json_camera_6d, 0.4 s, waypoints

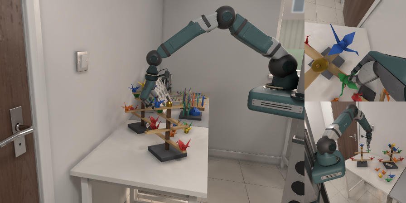R 12 29 1142, 42 78 46, -80 56 -22, 0, tips 16 34 125, 16 53 126, 7 44 69. Base. Camera 506, 3 -97 -23
{"arm": {"position": [0.012, 0.029, 1.142], "rotation": [0.430, 0.277, -0.860, -0.799, 0.560, -0.219], "gripper": 0.000, "thumb": [0.016, 0.034, 0.125], "index": [0.016, 0.053, 0.126], "middle": [0.007, 0.044, 0.069]}, "base": [0.000, 0.000, 0.000]}

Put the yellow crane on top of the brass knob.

{"arm": {"position": [0.013, 0.029, 1.142], "rotation": [0.430, 0.277, -0.860, -0.799, 0.560, -0.219], "gripper": 0.007, "thumb": [0.016, 0.031, 0.124], "index": [0.015, 0.063, 0.125], "middle": [0.007, 0.043, 0.074]}, "base": [0.000, 0.000, 0.000]}
